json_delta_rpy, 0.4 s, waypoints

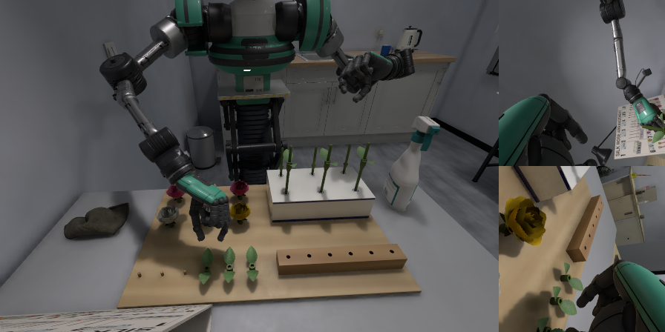R 614 -159 876, 51 -7 -86, 14 99 1, 15, tips 15 26 125, 15 68 126, 6 43 74, -10 40 67, -21 39 59. L 415 198 1107, 73 -52 -45, 25 81 -53, 10, tips 15 -29 124, 15 -65 125, 6 -43 74, -10 -40 66, -22 -39 59. Base. Camera 961 -97 1272, -84 6 -54, 9 100 -3

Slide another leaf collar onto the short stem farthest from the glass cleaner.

{"right": {"position": {"x": 17.3, "y": -18.5, "z": -23.9}, "rotation": {"roll": -0.5, "pitch": -0.6, "yaw": 0.1}, "thumb": {"thumb_x": 0.2, "thumb_y": 0.3, "thumb_z": 0.0}, "index": {"index_x": -0.1, "index_y": -0.2, "index_z": -0.1}, "middle": {"middle_x": 0.2, "middle_y": 0.2, "middle_z": -0.3}, "ring": {"ring_x": 0.0, "ring_y": 0.2, "ring_z": 0.0}, "little": {"little_x": 0.2, "little_y": 0.0, "little_z": 0.0}}, "left": {"position": {"x": -0.1, "y": 0.2, "z": -0.1}, "grip": 0.10, "thumb": {"thumb_x": 0.0, "thumb_y": -0.1, "thumb_z": 0.0}, "index": {"index_x": -0.4, "index_y": -0.2, "index_z": -0.1}, "middle": {"middle_x": -0.1, "middle_y": -0.1, "middle_z": 0.2}, "ring": {"ring_x": 0.0, "ring_y": 0.0, "ring_z": 0.1}, "little": {"little_x": 0.6, "little_y": -0.3, "little_z": -0.9}}}
